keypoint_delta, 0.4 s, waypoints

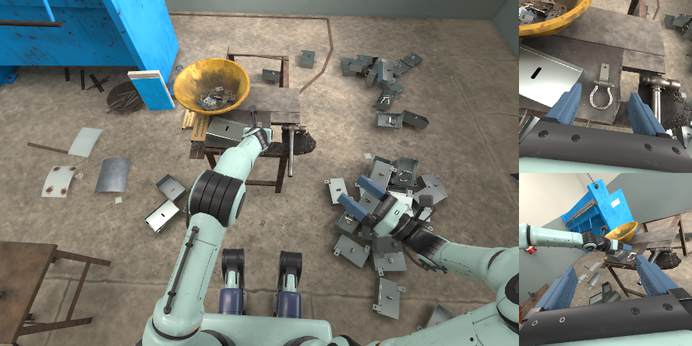R 246 561 241, -68 7 73, 70 32 63, 94. L -3 729 561, 4 70 71, 100 0 -6, 74. Camera 823, 0 89 46, 100 0 0

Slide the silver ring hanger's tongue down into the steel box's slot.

R500500500500500500500500500 L540562511416463555426461482
